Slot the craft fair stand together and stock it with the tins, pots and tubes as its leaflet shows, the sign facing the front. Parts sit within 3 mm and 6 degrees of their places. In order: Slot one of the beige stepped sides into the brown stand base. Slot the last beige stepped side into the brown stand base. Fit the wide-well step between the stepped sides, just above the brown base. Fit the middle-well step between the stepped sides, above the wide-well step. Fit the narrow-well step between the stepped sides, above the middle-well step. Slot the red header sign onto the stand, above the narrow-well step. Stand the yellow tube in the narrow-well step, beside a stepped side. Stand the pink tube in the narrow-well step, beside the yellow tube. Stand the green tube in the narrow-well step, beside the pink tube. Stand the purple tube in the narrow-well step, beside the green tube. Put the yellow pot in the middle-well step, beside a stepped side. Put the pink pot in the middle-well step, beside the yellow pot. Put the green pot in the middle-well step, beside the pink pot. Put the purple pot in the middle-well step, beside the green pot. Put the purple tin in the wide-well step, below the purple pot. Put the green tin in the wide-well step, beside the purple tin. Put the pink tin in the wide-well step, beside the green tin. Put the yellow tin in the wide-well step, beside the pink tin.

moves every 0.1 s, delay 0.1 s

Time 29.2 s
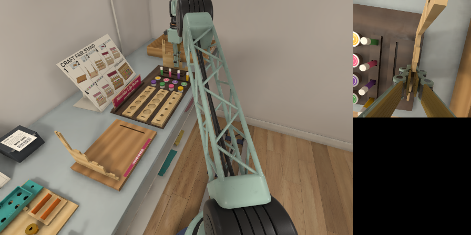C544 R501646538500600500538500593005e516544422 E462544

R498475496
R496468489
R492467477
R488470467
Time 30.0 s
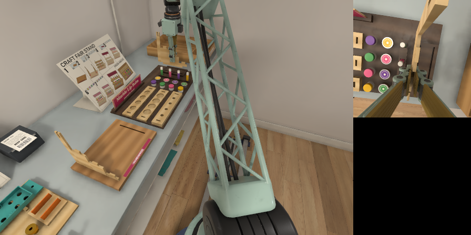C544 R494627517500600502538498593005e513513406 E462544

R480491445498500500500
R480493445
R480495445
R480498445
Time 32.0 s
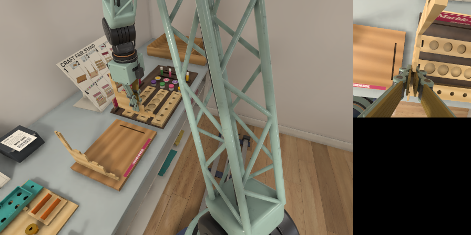C544 R453633403501600502538498593005e494459338 E462544

R486519466
R491516480
R496511492
hold
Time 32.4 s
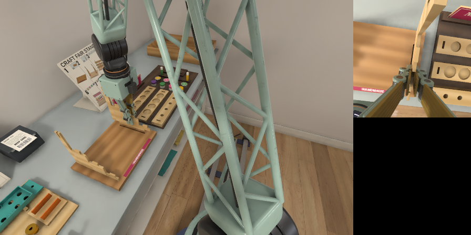C544 R449640390500600501538498593005e489459334 E462544

hold
hold
hold
hold
R499503500
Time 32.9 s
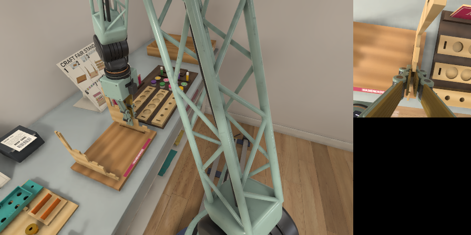C544 R448641390500600500538500593005e489460335 E462544

R499506500
R499507500
R500506499
R500506499
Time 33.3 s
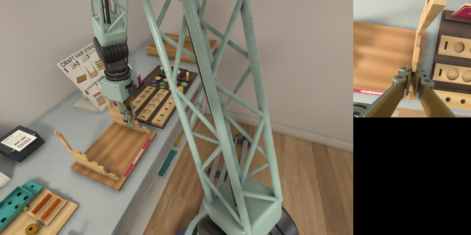C544 R448643390500600500538500593005e487460336 E462544

R500507500
R500508500
R500507500
R500504500
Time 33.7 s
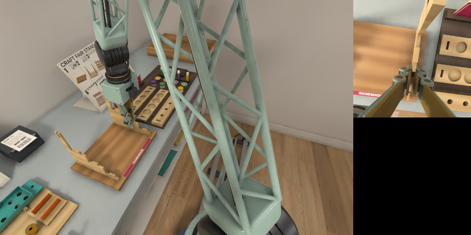C544 R448646390500600500538500593005e486462338 E462544

hold
R500502500
hold
R500502500500500500518
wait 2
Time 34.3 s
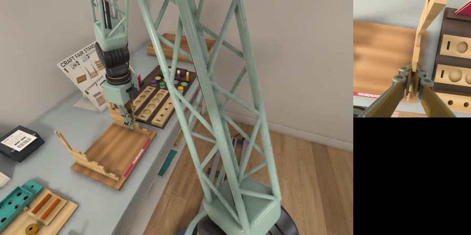C544 R448646390500600500538500593005e486462339 E462544

hold
hold
R500494500
R500487500
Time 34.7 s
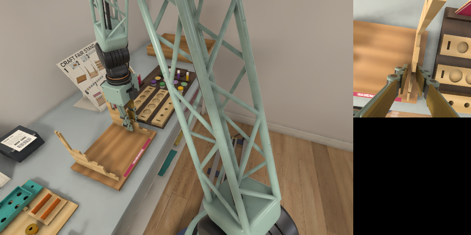C544 R448647390500600500538500593024e486462339 E462544

R500475500
R501469501
R504467502500503500500
R508472506500507500500
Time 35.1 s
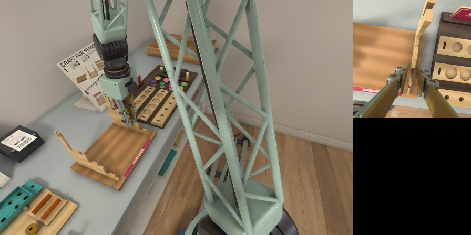C544 R448638390499600501538499593024e490458333 E462544

R513481511499512500500
R518490514499517499500
R520497517499519499500
R519498517500519499506
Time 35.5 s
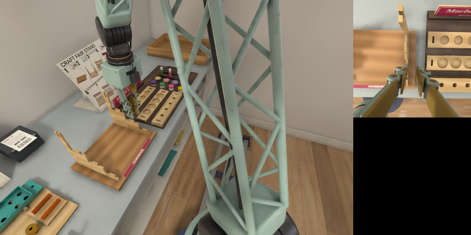C544 R453629394499600500552500585024e496455329 E462544

R518499519500519500500
R516500518500519499516
R515501519500519499500
R513502519501519499517
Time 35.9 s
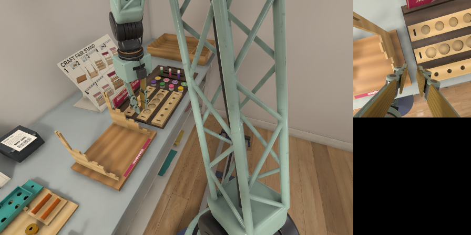C544 R460629401499600500573501568033e500456333 E462544

R513502519501519499500
R512503520501519499511
R510503521501519499500
R508502521501519499511
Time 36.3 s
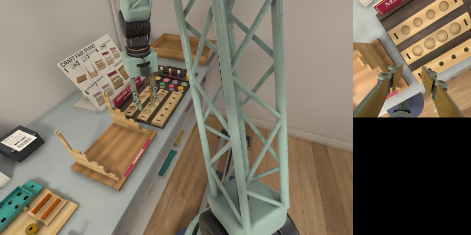C544 R466629409499600500589501545059e502457338 E462544

R508503521501518500500
R507504522501518500500
R505505522501519500500
R504506523500519499500
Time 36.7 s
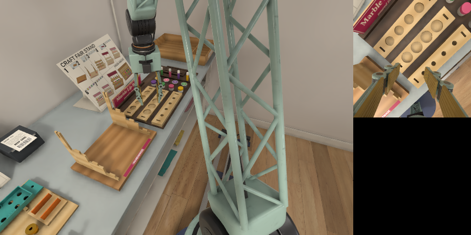C544 R469631418499600500598501520070e502460344 E462544

R503507523500519499500
R501508524501519500500
R500509524501519500500
R500510525501518500500
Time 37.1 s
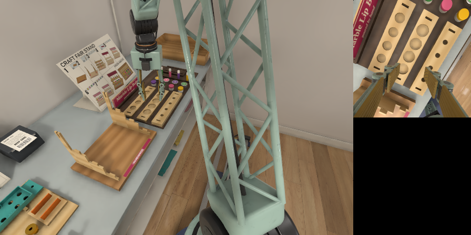C544 R470633428500600499600500492070e502464352 E462544

R499513524501517500500
R498514520502515500500
R497515514502510500500
R498513508501505500500
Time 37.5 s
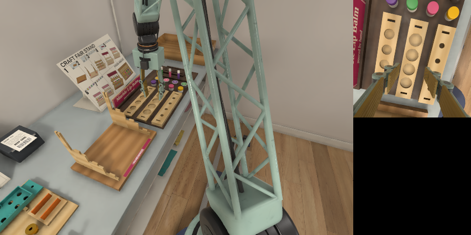C544 R470638437500600499594500467070e500470360 E462544

R500507503501502500500
R500503501
hold
hold
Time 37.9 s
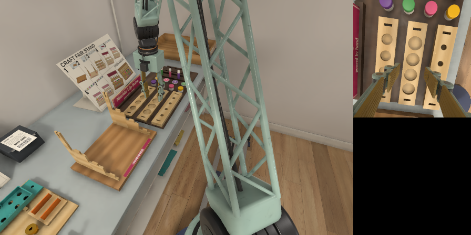C544 R469642439500600499593500462070e499473363 E462544

R500505499
R499511500
R499519500
R499523500
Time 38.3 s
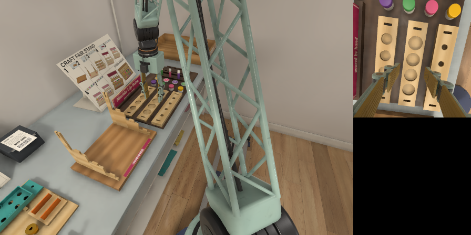C544 R469644439500600500593500462070e499473364 E462544

R500520500
R500513500
R500505500
hold
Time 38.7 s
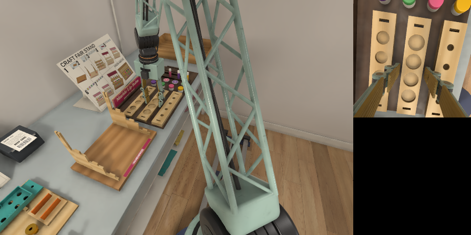C544 R469652439500600499593500462070e497477369 E462544

hold
R500499500500500500460
R500500500500500500460
R500500500500500500460
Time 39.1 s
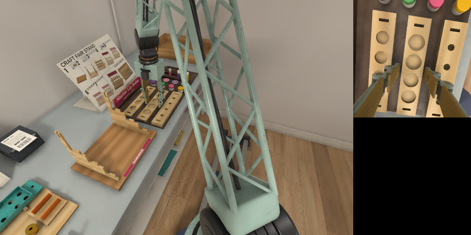C544 R469652439500600500593500462070e497477369 E462544

R500500500500500500460
R500500500500500500490
R500500500500500500490
R500500500500500500490
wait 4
R500494500
R500486499
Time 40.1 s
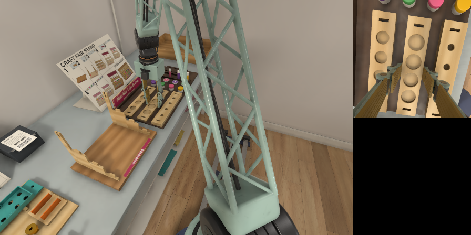C544 R469652439500600500593500462057e497477369 E462544

R501473496
R502464490
R503459478
R504460466
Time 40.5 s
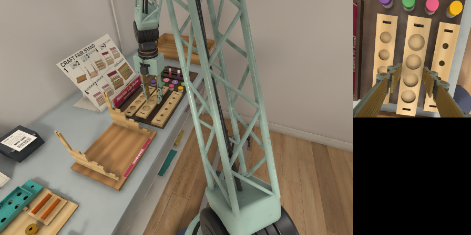C544 R469643437500600500593500462057e499472362 E462544

R504468456
R504475451
R502483447
R500488445
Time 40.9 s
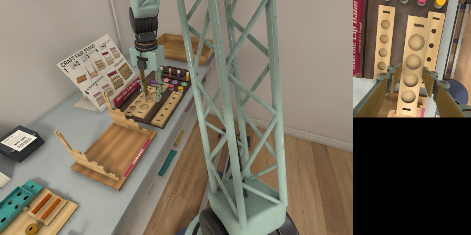C544 R471629421500600502593501462057e504459344 E462544

R497494444
R495497444497500500500
R491501444
R488504444
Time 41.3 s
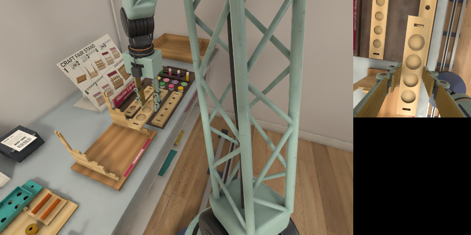C544 R470625398500600502593501462057e506452328 E462544

R485508446
R483510447
R480513449
R478516451
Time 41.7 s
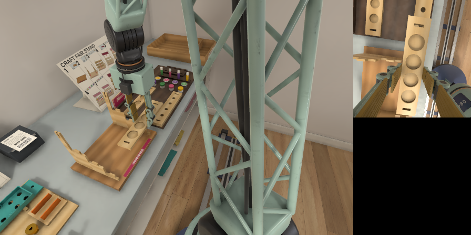C544 R464628376501600502593500462057e504449316 E462544

R477520457
R480522464
R487520477
R493515488
